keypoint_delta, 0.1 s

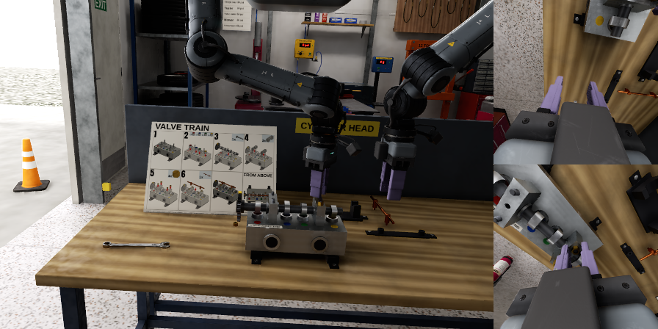R 204 339 929, 0 100 0, 55 0 84, 22. L 351 294 827, 0 100 0, 5 0 100, 46. Base. Camera 495, 1 28 96, 100 -4 0

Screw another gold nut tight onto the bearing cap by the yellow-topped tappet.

R500500500517500494483500507 L499500500 B500500500
